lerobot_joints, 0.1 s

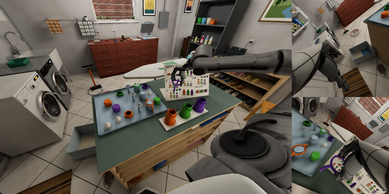R joints 51 108 -58 125 73 -47 50, 551 -497 224, 0 0 -100, 100 -6 0, 58, tips 12 12 134, 26 86 135, 6 86 135, -11 47 60. L joints -14 72 42 134 77 -90 28, 424 524 251, 0 0 -100, -100 0 0, 104, tips 9 10 133, 25 -112 135, 6 -113 135, -11 -113 131. Torso joints 729. Base. Head -27 40. Camera 128 -39 578, 68 -35 -64, -45 -89 0
{"right_j1.pos": 51.1, "right_j2.pos": 108.1, "right_j3.pos": -57.6, "right_j4.pos": 124.8, "right_j5.pos": 73.0, "right_j6.pos": -46.6, "right_j7.pos": 49.6, "right_grip.pos": 56, "right_thumb_x.pos": 12.2, "right_thumb_y.pos": 11.7, "right_thumb_z.pos": 134.0, "right_index_x.pos": 25.5, "right_index_y.pos": 86.3, "right_index_z.pos": 135.3, "right_middle_x.pos": 6.3, "right_middle_y.pos": 86.0, "right_middle_z.pos": 134.9, "right_ring_x.pos": -11.0, "right_ring_y.pos": 46.8, "right_ring_z.pos": 60.4, "left_j1.pos": -13.7, "left_j2.pos": 72.2, "left_j3.pos": 41.7, "left_j4.pos": 133.9, "left_j5.pos": 77.5, "left_j6.pos": -89.6, "left_j7.pos": 28.0, "left_grip.pos": 100, "left_thumb_x.pos": 8.8, "left_thumb_y.pos": 9.9, "left_thumb_z.pos": 133.1, "left_index_x.pos": 24.9, "left_index_y.pos": -112.5, "left_index_z.pos": 134.8, "left_middle_x.pos": 6.5, "left_middle_y.pos": -112.6, "left_middle_z.pos": 135.3, "left_ring_x.pos": -11.4, "left_ring_y.pos": -113.3, "left_ring_z.pos": 131.3, "t1.pos": 729.2, "forward.pos": 0.0, "left.pos": 0.0, "turn_left.pos": 0.0, "pan.pos": -27.0, "tilt.pos": 40.1}

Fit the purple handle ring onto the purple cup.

{"right_j1.pos": 47.0, "right_j2.pos": 116.7, "right_j3.pos": -60.5, "right_j4.pos": 128.0, "right_j5.pos": 68.0, "right_j6.pos": -43.4, "right_j7.pos": 61.9, "right_grip.pos": 42, "right_thumb_x.pos": 12.2, "right_thumb_y.pos": 30.7, "right_thumb_z.pos": 132.0, "right_index_x.pos": 24.8, "right_index_y.pos": 76.6, "right_index_z.pos": 134.6, "right_middle_x.pos": 6.1, "right_middle_y.pos": 77.3, "right_middle_z.pos": 133.0, "right_ring_x.pos": -10.9, "right_ring_y.pos": 46.9, "right_ring_z.pos": 60.4, "left_j1.pos": -13.7, "left_j2.pos": 72.2, "left_j3.pos": 41.6, "left_j4.pos": 133.9, "left_j5.pos": 77.4, "left_j6.pos": -89.6, "left_j7.pos": 28.0, "left_grip.pos": 100, "left_thumb_x.pos": 8.8, "left_thumb_y.pos": 9.9, "left_thumb_z.pos": 133.1, "left_index_x.pos": 24.9, "left_index_y.pos": -112.5, "left_index_z.pos": 134.8, "left_middle_x.pos": 6.5, "left_middle_y.pos": -112.6, "left_middle_z.pos": 135.3, "left_ring_x.pos": -11.4, "left_ring_y.pos": -113.3, "left_ring_z.pos": 131.3, "t1.pos": 729.2, "forward.pos": 0.0, "left.pos": 0.0, "turn_left.pos": 0.0, "pan.pos": -27.0, "tilt.pos": 40.1}
